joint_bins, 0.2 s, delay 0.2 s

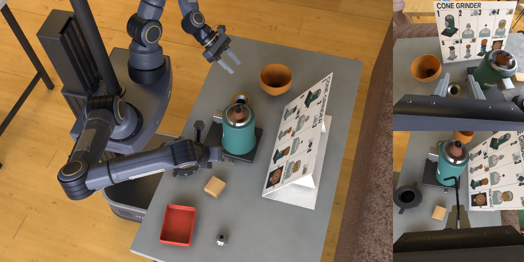R joints 73 51 92 101 132 -65 -75, 477 -254 260, 27 51 -82, 94 5 35, 4. L joints 57 26 80 138 68 -38 86, 435 137 251, 72 -21 -66, -28 -96 0, 40. Torso joints 539. Base. Camera 714 -918 1503, -22 50 -84, 96 28 -9

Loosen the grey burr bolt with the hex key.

123 132 129 140 113 153 126 1 131 125 131 127 132 132 125 92 128 128 128 128
